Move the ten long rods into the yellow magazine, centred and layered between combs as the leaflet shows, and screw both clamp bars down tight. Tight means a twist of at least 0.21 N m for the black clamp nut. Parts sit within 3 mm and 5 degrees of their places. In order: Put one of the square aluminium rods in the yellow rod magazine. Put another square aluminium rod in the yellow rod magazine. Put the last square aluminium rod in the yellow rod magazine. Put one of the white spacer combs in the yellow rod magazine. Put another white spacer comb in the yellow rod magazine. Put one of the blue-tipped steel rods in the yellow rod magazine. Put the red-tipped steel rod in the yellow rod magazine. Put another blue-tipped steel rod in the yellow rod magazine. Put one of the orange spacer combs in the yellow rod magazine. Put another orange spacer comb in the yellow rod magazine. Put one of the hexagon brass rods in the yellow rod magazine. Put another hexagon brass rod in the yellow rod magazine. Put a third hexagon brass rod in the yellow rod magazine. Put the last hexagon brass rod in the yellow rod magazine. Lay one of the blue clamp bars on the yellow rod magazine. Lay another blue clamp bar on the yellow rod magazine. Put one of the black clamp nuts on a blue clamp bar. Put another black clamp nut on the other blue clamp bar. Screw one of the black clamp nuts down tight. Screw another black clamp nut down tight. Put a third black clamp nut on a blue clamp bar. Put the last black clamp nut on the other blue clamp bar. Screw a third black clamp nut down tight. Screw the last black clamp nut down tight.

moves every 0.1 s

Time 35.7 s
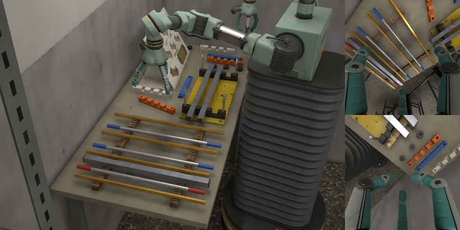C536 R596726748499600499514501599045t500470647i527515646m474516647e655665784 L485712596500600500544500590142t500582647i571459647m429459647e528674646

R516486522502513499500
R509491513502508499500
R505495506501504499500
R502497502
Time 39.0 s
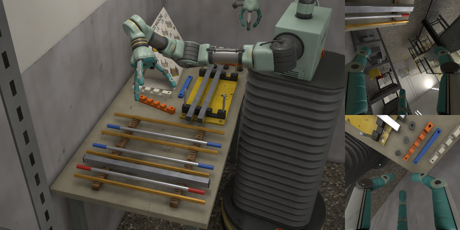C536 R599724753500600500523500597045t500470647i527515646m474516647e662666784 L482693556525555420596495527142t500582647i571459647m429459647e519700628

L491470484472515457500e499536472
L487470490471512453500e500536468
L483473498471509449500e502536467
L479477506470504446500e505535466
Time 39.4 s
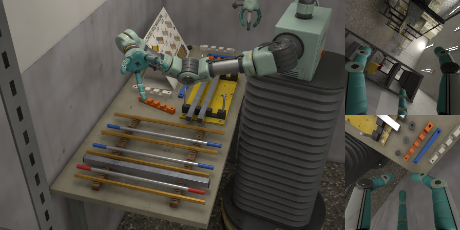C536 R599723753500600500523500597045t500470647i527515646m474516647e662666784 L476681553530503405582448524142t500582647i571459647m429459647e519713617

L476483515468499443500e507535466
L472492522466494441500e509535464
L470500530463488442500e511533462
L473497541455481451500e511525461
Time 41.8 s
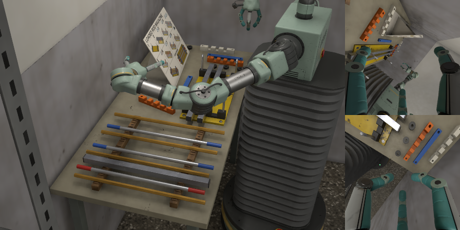C536 R599723752500600500523500597045t500470647i527515646m474516647e662666784 L472714614523541588425450543142t500582647i571459647m429459647e527702552

L498533454477511534500
L498529451476513531500e509487485
L499526449477514528500e509489485
L499523448477515525500e509490486
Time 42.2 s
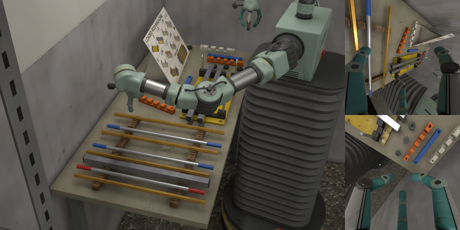C536 R599723752500600500523500597045t500470647i527515646m474516647e662666784 L471726596514571569455443569142t500582647i571459647m429459647e530697545

L500520447478516522500e510490486
L501517447478517519500e508489488
L503514448479517516500e509491488
L504511450480516514500e509493488
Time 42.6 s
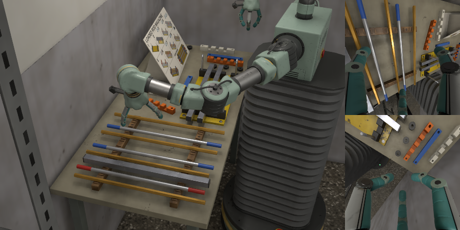C536 R599723752500600500523500597045t500470647i527515646m474516647e662666784 L470733575507589544485457589142t500582647i571459647m429459647e535693539

L504508452482516511500
L505506455483515509500
L505504457484514507500
L506503461485513506500
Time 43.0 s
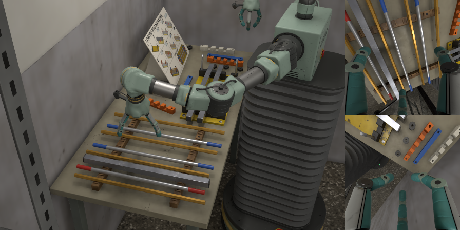C536 R599723752500600500523500597045t500470647i527515646m474516647e662666784 L471736558502597524507476597142t500582647i571459647m429459647e539691535

L506501464486512504500
L506500468488511503500
L506500472489510502500
L505499476491508502500
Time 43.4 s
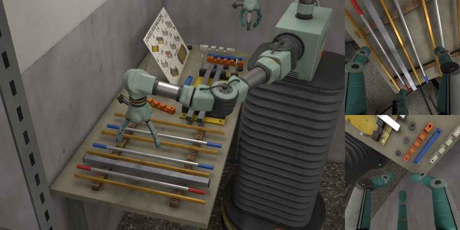C536 R599723752500600500523500597045t500470647i527515646m474516647e662666784 L473737545501600508521492597142t500582647i571459647m429459647e541689532

L505499480492507501500
L504498484494505501500
L504498488495504500500
L503498492
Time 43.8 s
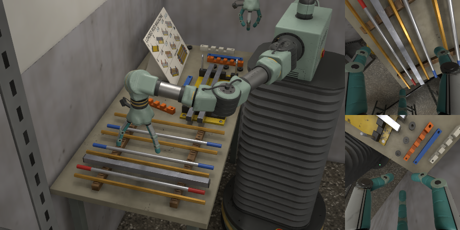C536 R599723752500600500523500597045t500470647i527515646m474516647e662666784 L474737539500600501527499596142t500582647i571459647m429459647e543688530

L502498496498502500500
L502499499
hold
hold
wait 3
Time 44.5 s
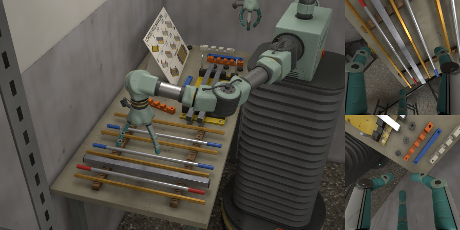C536 R599723752500600500523500597045t500470647i527515646m474516647e662666784 L474737539500600500529500596142t500582647i571459647m429459647e543688530

L502497501
hold
hold
L502498500
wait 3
L502500501t500492500i493504500m507504500
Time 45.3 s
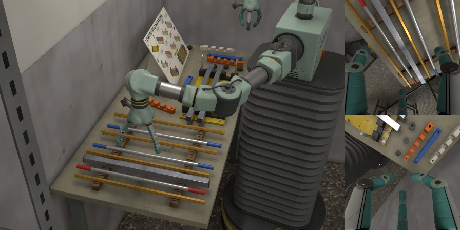C536 R599723752500600500523500597045t500470647i527515646m474516647e662666784 L474737539500600500529500596142t500582647i571459647m429459647e543688530

L502502501t500488500i490506500m510506500
L502505500t500489500i490506500m510506500
L501506500t500492500i491505500m509505500
L501508500t500494500i490505500m510505500
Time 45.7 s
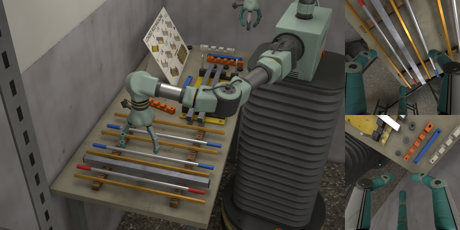C536 R599723752500600500523500597045t500470647i527515646m474516647e662666784 L474739539500600500529500596120t500568647i559466647m441466647e544689530

L501509501t500495500i490505500m510505500
L501511500t500495500i491506500m509506500
L502511500t500493500i491506500m509506500
L502513500t500492500i490506500m510506500
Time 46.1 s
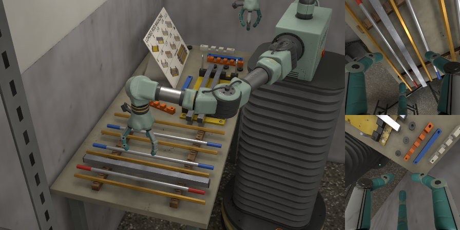C536 R599723752500600500523500597045t500470647i527515646m474516647e662666784 L474743539500600500529500596097t500561647i547473647m453473647e544690529

L502514500t500492500i490506500m510506500
L501516500t500492500i490506500m510506500
L501516500t500492500i489506500m511506500
L501516501t500492500i489506500m511506500
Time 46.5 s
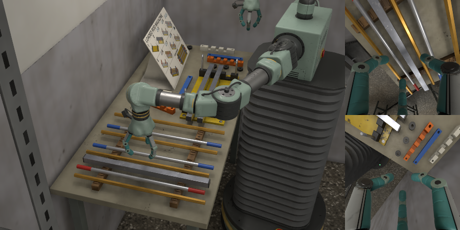C536 R599723752500600500523500597045t500470647i527515646m474516647e662666784 L474748539500600500529500596075t500552647i537479647m463479647e544692529

L502515501500499501500t500489500i495503500m505503500
L502513500t500488500i496502500m504502500
L502512500t500488500
L501510500t500496499i493504498m507504498
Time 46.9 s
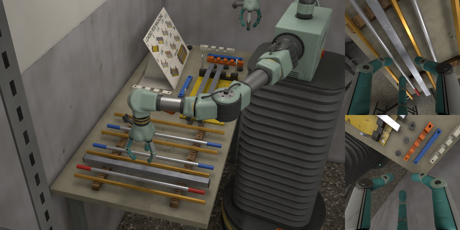C536 R599723752500600500523500597045t500470647i527515646m474516647e662666784 L474755539500600500528500596052t500537647i529483647m471483647e545693529

L501510500t500488496i482510493m518510493
L501508500t500495499i496502499m504502499
L501508500t500499501i506497502m494497502
L502506501
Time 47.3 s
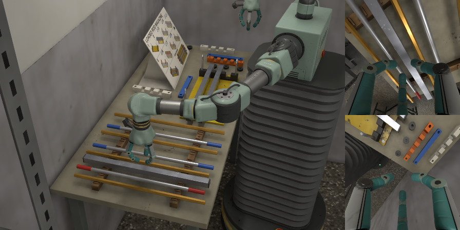C536 R599723752500600500523500597045t500470647i527515646m474516647e662666784 L474759539500600500528500596037t500530646i521488645m479488645e544694529

L502505501
L502504500
L501503500
L501503500
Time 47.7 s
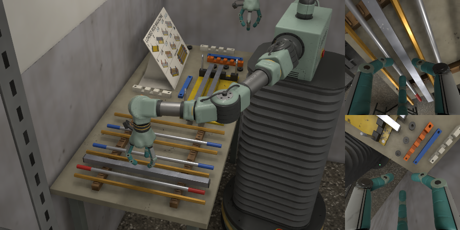C536 R599723752500600500523500597045t500470647i527515646m474516647e662666784 L474761539500600500528500596047t500532647i527485647m473485647e544695529

hold
L501501500
hold
L502500500
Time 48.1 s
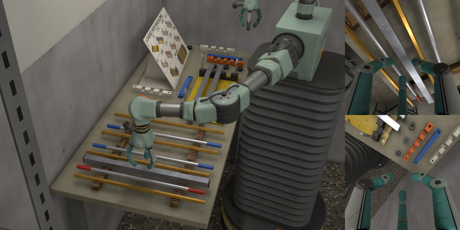C536 R599723752500600500523500597045t500470647i527515646m474516647e662666784 L474762539500600500528500596047t500532647i527484647m473484647e544695530

L502500500
hold
hold
hold
L501509501
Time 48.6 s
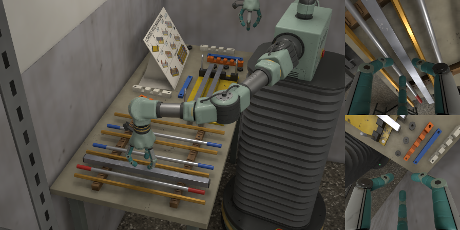C536 R599723752500600500523500597045t500470647i527515646m474516647e662666784 L474763539500600500528500596047t500532647i527484647m473484647e544696530

L501519501500501499500
L501526501
L501524501
L501518500
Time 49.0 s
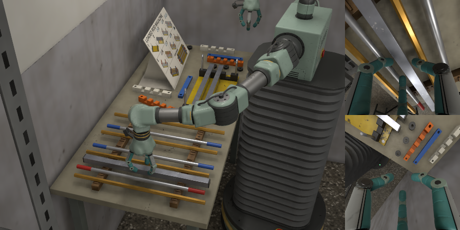C536 R599723752500600500523500597045t500470647i527515646m474516647e662666784 L474771539501600500529500596047t500532647i527484647m473484647e543699531

L501510500500500501500
hold
L502500501
hold
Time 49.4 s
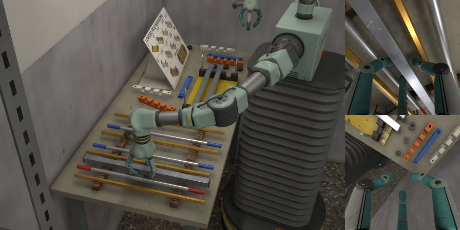C536 R599723752500600500523500597045t500470647i527515646m474516647e662666784 L474774539500600500529500596047t500532647i527484647m473484647e543700532

Lt500496500i496502500m504502500
Lt500495500i495502500m505502500
Lt500495500i495502500m505502500
Lt500495500i495503500m505503500
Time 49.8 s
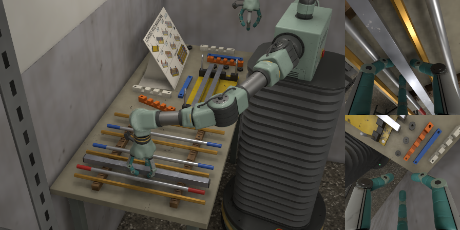C536 R599723752500600500523500597045t500470647i527515646m474516647e662666784 L474774539500600500529500596038t500527647i523486647m477486647e543700532

Lt500495500i496503500m504503500
Lt500500499i495503500m505503500
Li495503500m500501500
Lt500500499i495504499
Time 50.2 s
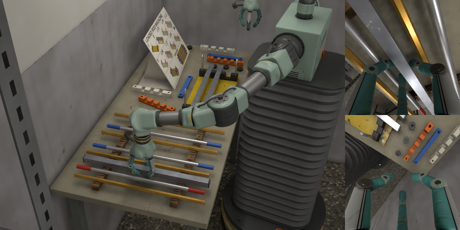C536 R599723752500600500523500597045t500470647i527515646m474516647e662666784 L474774539500600500529500596032t500527647i519488647m480488647e543700531

Li494504499
Lt500500501i494504499
Li495504499
Li495505499
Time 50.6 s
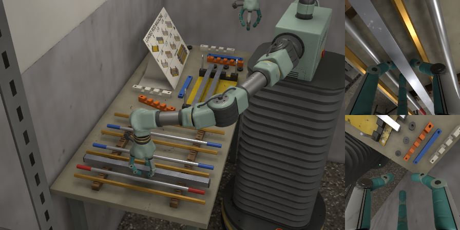C536 R599723752500600500523500597045t500470647i527515646m474516647e662666784 L474774539500600500529500596031t500528648i515490647m479488647e543700531

Lt500493497i493506496m508504497
Lt500481492i480513487m521512489
Lt500471486i470519475m531518478
Lt500469483i471521473m527518478
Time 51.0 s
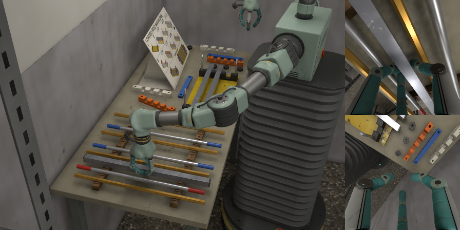C536 R599723752500600500523500597045t500470647i527515646m474516647e662666784 L474774539500600500529500596015t500526647i504491642m492491642e543700532

Lt500467482i479521480m519517484
Li477520477m522517481
Lt500469483
Lt500470484
hold
Li477521477
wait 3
L501496501
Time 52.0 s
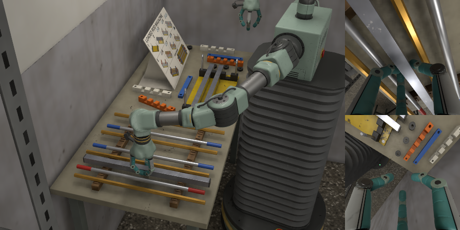C536 R599723752500600500523500597045t500470647i527515646m474516647e662666784 L474774539500600500529500596015t500526646i503491643m493491642e543700531

hold
hold
hold
L502486500
L502472500
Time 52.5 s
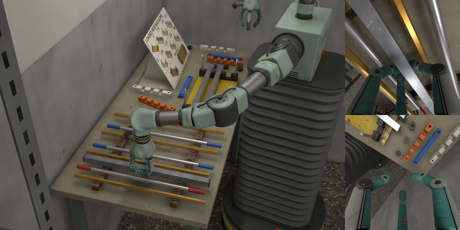C536 R599723752500600500523500597045t500470647i527515646m474516647e662666784 L474773539500600500529500596015t500526646i503491643m493491642e543700531

L502455500
L502444501
L504438505500501500500
L508438511500503500500
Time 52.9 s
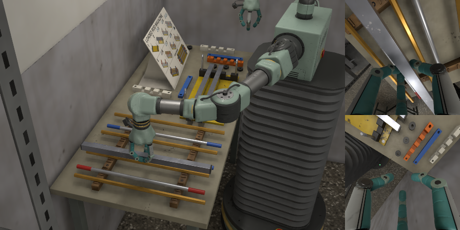C536 R599723752500600500523500597045t500470647i527515646m474516647e662666784 L474755539500600500529500596015t500526646i503491642m493491642e545693529

L516448524500507500500
L523460536500511500500
L529475546500515500500
L532487551500517499500
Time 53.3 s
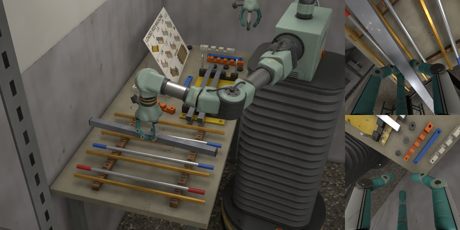C536 R599723752500600500523500597045t500470647i527515646m474516647e662666784 L481740550499600500541501591015t500526646i503491642m493491642e548689526

L534495554500518499500
L535498554501517499500
L534498555501517500500
L534498554501517500500
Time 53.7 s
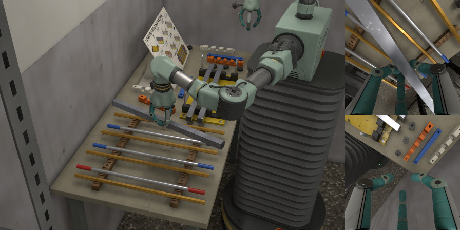C536 R599723752501600500523500597045t500470647i527515646m474516647e662666784 L494739570500600500560501580015t500526646i503491642m493491642e548689526

L534498555500518499500
L534498554500518499500
L533498554501518499500
L533498553501517500500
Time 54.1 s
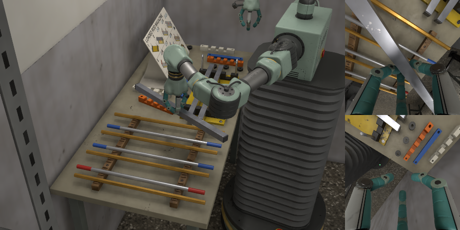C536 R599723752500600500523500597045t500470647i527515646m474516647e662666784 L506739590500600499577501564015t500526646i503491642m492491642e542691531

L534498553501517500500
L534497554500517500500
L534498554500518499500e468512539
L534498554500518499500
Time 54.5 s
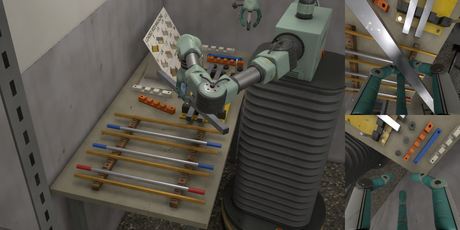C536 R599723752500600500523500597045t500470647i527515646m474516647e662666784 L518739610499600499589501546015t500526646i503491642m492491642e532694543

L534498553501518499500
L533498553501517500500
L534498553501517500500
L534498553500517500500
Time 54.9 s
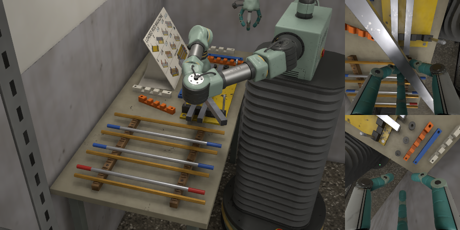C536 R599724753501600500523500597045t500470647i527515646m474516647e662666784 L529739627500600500596500527015t500526646i503491642m492491642e521697562

L534498553500518500500e478506569
L533498553500518499500
L533498553501517499500
L533498553501517500500
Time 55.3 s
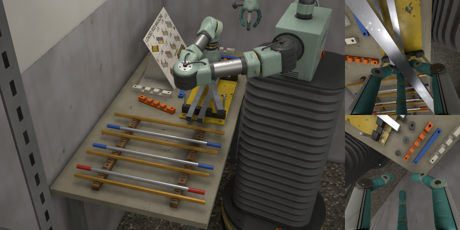C536 R599724753500600500523500597045t500470647i527515646m474516647e662666784 L542739650500600500600500502015t500526646i503491642m492491642e514698589

L534500552501517500500e499501570
L533504551500517500500e504505568
L530516546500516499500
L526529540500514500500
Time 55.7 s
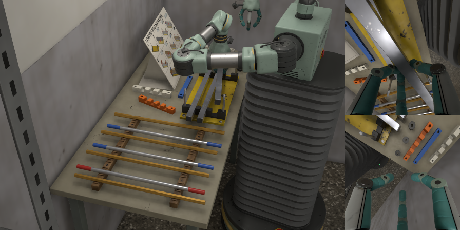C536 R600724753500600500523500597045t500470647i527515646m474516647e662666784 L554741669500600499598500481015t500526646i503491642m492491642e515699614

L518541527501510500500
L510546515
L504542504
L501533499
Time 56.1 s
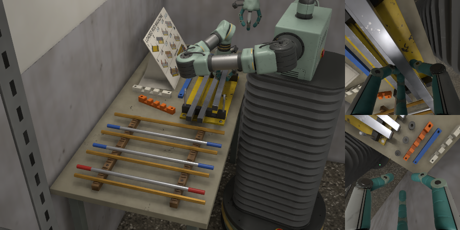C536 R599724753500600500523500597045t500470647i527515646m474516647e662666784 L559758677500600499596500472015t500526646i503491642m492491642e519709621

L501521498
L500512498e501504497
L501504499
hold
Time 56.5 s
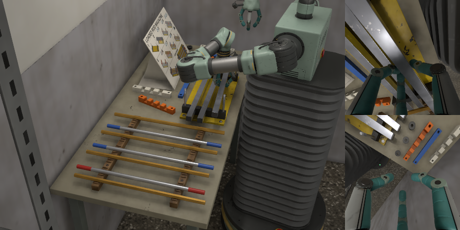C536 R599723753500600500523500597045t500470647i527515646m474516647e662666784 L559764677500600500596500472015t500526646i503491642m492491642e519712620

hold
hold
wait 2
L500499498
L500499497
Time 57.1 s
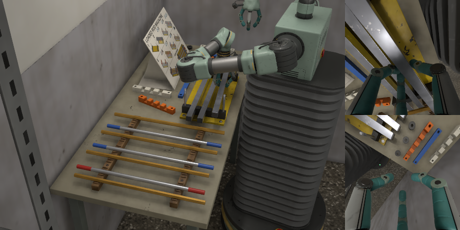C536 R599724753500600500523500597045t500470647i527515646m474516647e662666784 L559764677500600500596500472015t500526646i503491642m492491642e519712620

hold
hold
hold
L499505499499503498500
L498511500498505497500
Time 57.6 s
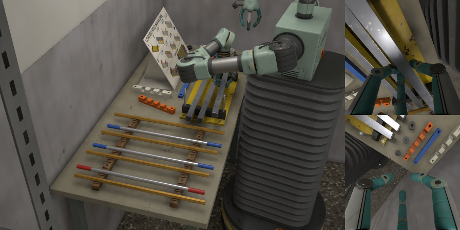C536 R599724753500600500523500597045t500470647i527515646m474516647e662666784 L559765676500600500596500472015t500526646i503491642m492491642e519712619

L498514500
L499513500499502499500
L501514499
L501517499
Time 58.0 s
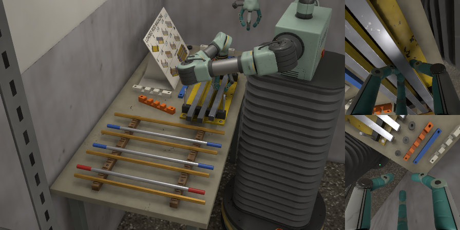C536 R599724753500600500523500597045t500470647i527515646m474516647e662666784 L558771677503600497595497468015t500526646i503491642m492491642e520715619

L501515499
L500510499
L500504499
hold
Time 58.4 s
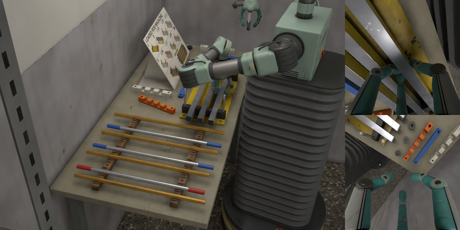C536 R600723753500600500523500597045t500470647i527515646m474516647e662666784 L559775677503600497595497468015t500526646i503491642m492491642e521718618

hold
L500498499
hold
hold
hold
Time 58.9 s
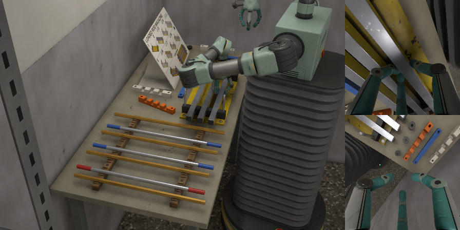C536 R599724753500600500523500597045t500470647i527515646m474516647e662666784 L558775677503600497595497468015t500526646i503491642m492491642e521718618

L501499499t500472486i478517480m520516483
Lt500487495i490509493m510508494
Lt500501500i501500500m499500500
Lt500502500i502499500m498499500
Lt500503500i504499500m497499500
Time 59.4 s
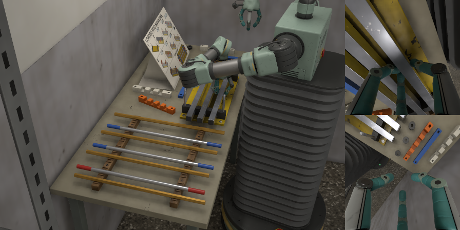C536 R599724753500600500523500597045t500470647i527515646m474516647e662666784 L558775677503600498595497468020t500528647i505489643m491490642e521718618

Lt500503500i504499500m496499500
Lt500506500i515495502m488495502
Li519495503m483494504
Lt500501500m482493505
